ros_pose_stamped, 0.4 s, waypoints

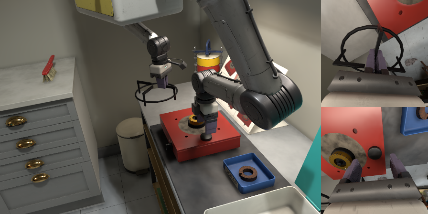R 223 -62 901, 0 0 -100, -33 -95 0, 73. L 232 232 960, 0 0 -100, -90 -44 0, 6. Base. Camera -327 -699 1460, 43 76 -49, 83 -54 -10
right_pose: {position: {x: 0.2227, y: -0.0621, z: 0.9015}, orientation: {x: 0.986, y: -0.165, z: 0.001, w: 0.000}}
right_gripper: {position: 0.0727}
left_pose: {position: {x: 0.2315, y: 0.2316, z: 0.9596}, orientation: {x: 0.849, y: -0.529, z: 0.000, w: 0.000}}
left_gripper: {position: 0.0056}
base: {forward: 0.0000, left: 0.0000, turn_left: 0.000}

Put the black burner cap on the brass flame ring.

right_pose: {position: {x: 0.2217, y: -0.0625, z: 0.8547}, orientation: {x: 0.986, y: -0.165, z: 0.001, w: 0.001}}
right_gripper: {position: 0.0567}
left_pose: {position: {x: 0.2315, y: 0.2314, z: 0.9607}, orientation: {x: 0.849, y: -0.529, z: -0.002, w: -0.001}}
left_gripper: {position: 0.0000}
